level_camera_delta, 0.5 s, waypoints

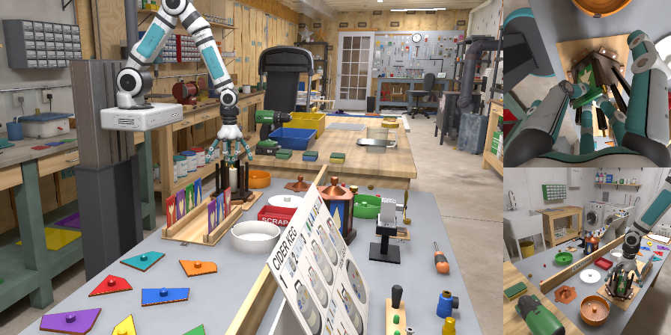R -84 405 1627, 1 100 -3, 21 -3 -98, 2, tips 0 -7 145, 90 -29 144, 6 8 147, -6 8 147, -90 -29 145. Base. Camera 554, 0 26 97, 100 -1 0

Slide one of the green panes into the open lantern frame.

R500515500500500500502t500499500i500500500m500501500r500501500l500499500 B500500500
